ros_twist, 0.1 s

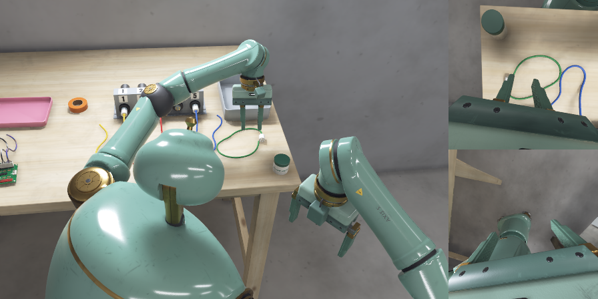R 390 -210 182, 0 1 -100, 0 -100 -1, 110. L 656 176 72, -17 -23 -96, -65 76 -7, 37. Camera -149 -400 908, 55 47 -69, 68 -74 5

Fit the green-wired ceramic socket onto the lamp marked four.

right_twist: {linear: {x: -0.001, y: -0.004, z: -0.003}, angular: {x: 0.00, y: 0.00, z: 0.00}}
right_gripper: {position: 0.110}
left_twist: {linear: {x: 0.101, y: -0.005, z: -0.010}, angular: {x: 0.02, y: -0.02, z: -0.02}}
left_gripper: {position: 0.037}
